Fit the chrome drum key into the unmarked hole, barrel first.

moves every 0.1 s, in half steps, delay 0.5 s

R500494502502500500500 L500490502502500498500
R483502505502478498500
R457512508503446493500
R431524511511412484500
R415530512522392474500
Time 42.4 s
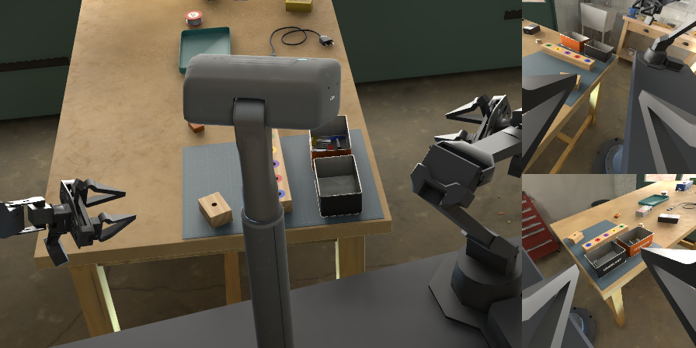C539 R568760592416534543542489590066 L422768552588532535536503407066

R411534514537386469500
R413536516551388470500
R420536517562392474500
R428536519569398479460
R435534520570402483460
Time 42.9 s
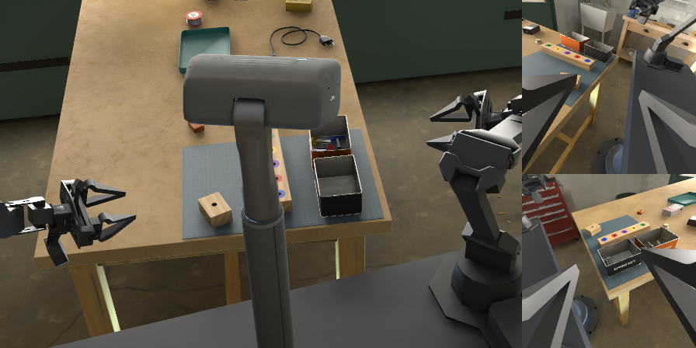C539 R561763592409537517512486598066 L422768552588532535536503407066

R441532523571404489460
R445530522568406493487
R449528522566406496500
R451528521563408498500
R451528521561408499500
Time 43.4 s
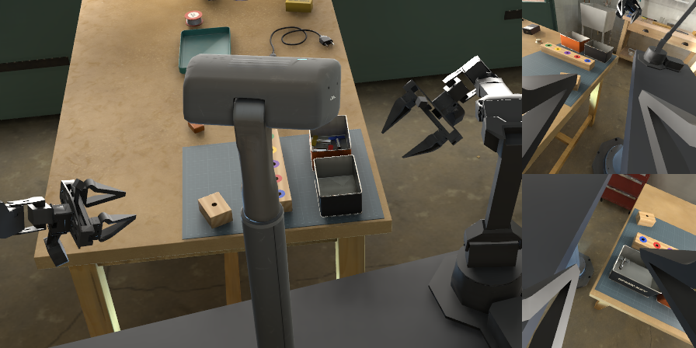C539 R544771594425558467438458566048 L422768552588532535536503407066

R453526521557410502500
R455526521553410502500
R457524520549410503500
R457526520545410502500
R455526521543410500500
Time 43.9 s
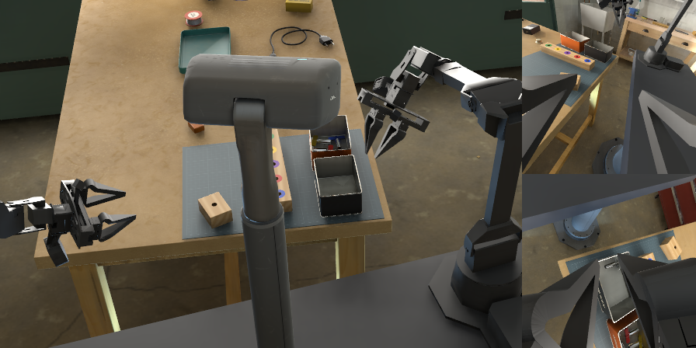C539 R534778597454578457416446491020 L422768552588532535536503407066

R455526523539412501500
R455528523535414500500
R457528522530418498500
R457530520524432498500
R459532518516450497500
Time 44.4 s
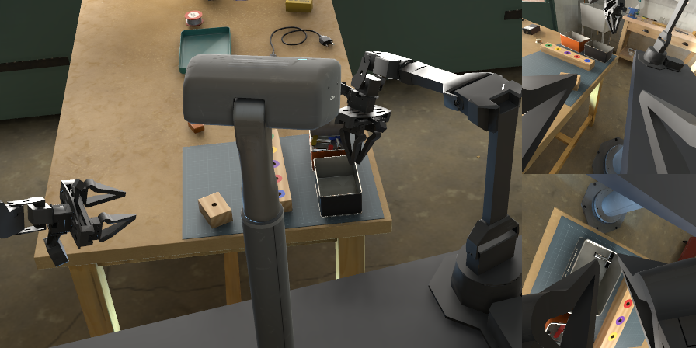C539 R525786600482592466450461422020 L422768552588532535536503407066

R466526516509470496500
R476516513506484499500
R484504511504492501500
hold
hold
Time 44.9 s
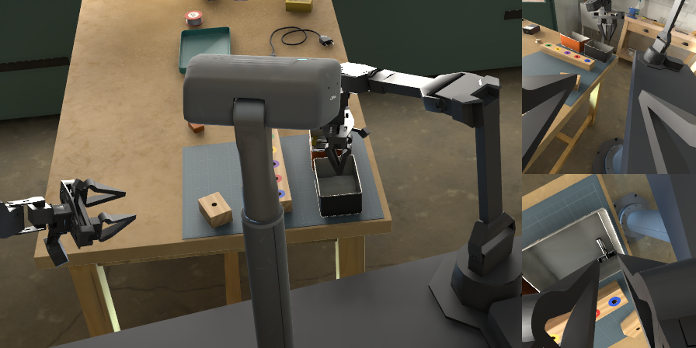C539 R518793602498597476496476403020 L422768552588532535536503407066

hold
R491492506503498504500
R494506501499498504500
R495522497495498505500
R497542493493498507500
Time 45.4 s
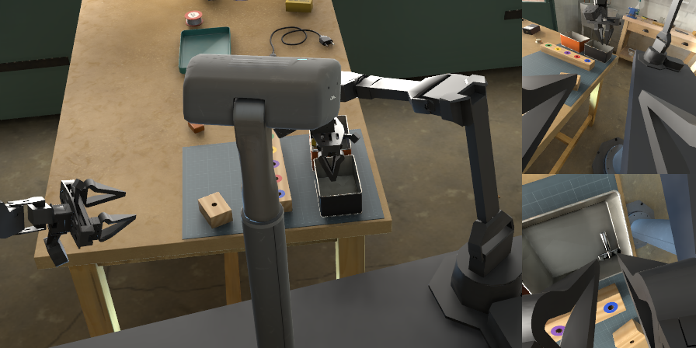C539 R516797604503597478505478403020 L422768552588532535536503407066

R500558490493498507500
R498564490495498507500
R498562490
R496556491499500504500
R497546493
R497534494
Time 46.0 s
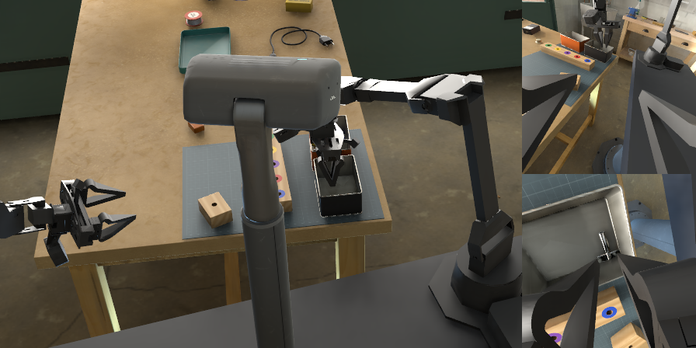C539 R515802603501597475507475403020 L422768552588532535536503407066

R497524496
hold
R496506499
hold
hold
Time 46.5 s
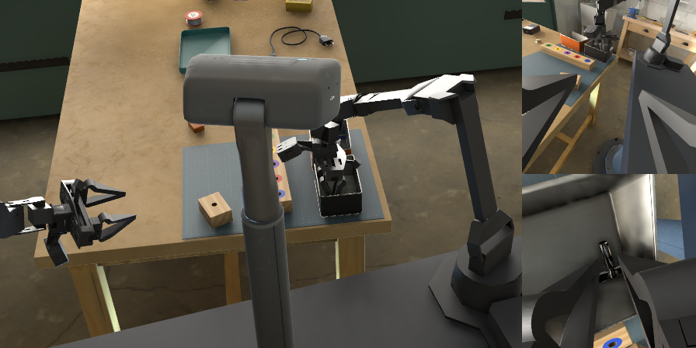C539 R515814601499596473508473404020 L422768552588532535536503407066

R497508496
R497508494498498502481
R497510494
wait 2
R499506496500498498500
R514496508501498492500
R530488521503496483500
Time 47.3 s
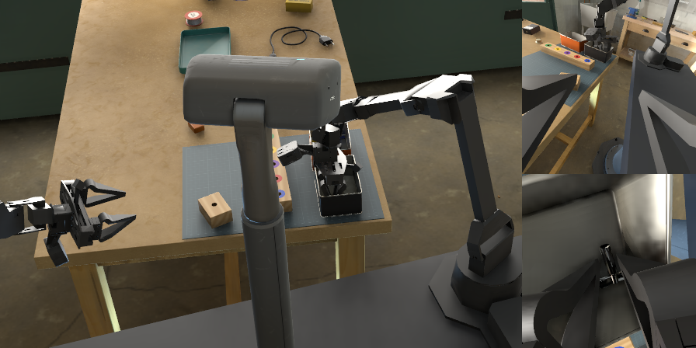C539 R515815601499596473508473404017 L422768552588532535536503407066

R549490532504494477500
R552494539504494477500
R538498532503496483500
R520502521502498491510
R508502511504498497509
R504502511504500499500
